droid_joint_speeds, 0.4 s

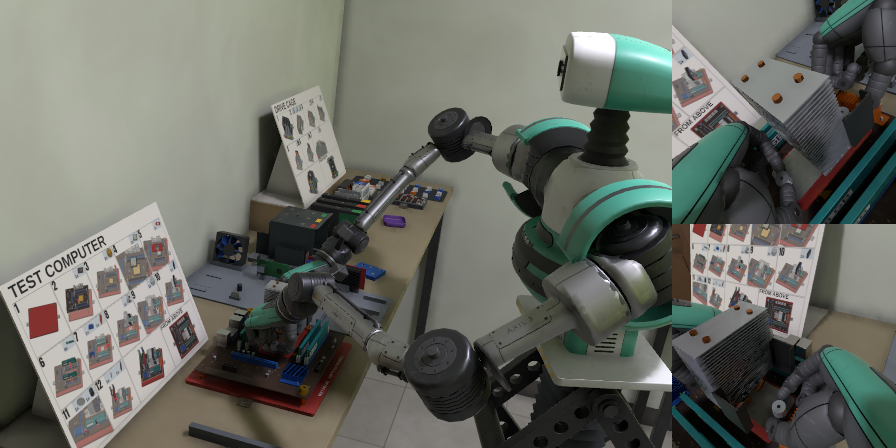R joints 96 63 -134 101 59 4 76, 491 -197 878, 0 65 -76, 100 3 2, 11, tips 15 28 124, 15 65 125, 6 44 74, -10 40 66, -21 40 59. L joints 55 15 -71 79 44 -51 28, 517 -96 863, -7 -13 -99, -81 58 -2, 4, tips 19 -33 107, 18 -61 109, 7 -44 64, -10 -42 57, -22 -42 52. Torso joints 321. Base. Camera 434 1057 1565, -1 -94 -35, -99 -3 10

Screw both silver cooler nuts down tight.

[0.00, -0.01, 0.00, 0.00, 0.00, 0.00, 0.00, 0.88, 0.000, 0.000, 0.000, 0.000, 0.000, 0.000, 0.000, 0.000, 0.000, 0.000, 0.000, 0.000, 0.000, 0.000, 0.000, -0.23, -0.28, 0.09, 0.10, -1.18, -0.80, 1.60, 0.93, 0.000, 0.003, 0.001, -0.001, -0.003, 0.000, 0.000, 0.000, 0.000, 0.000, 0.000, 0.000, 0.000, 0.000, 0.000, 0.000, 0.000, 0.000, 0.000]
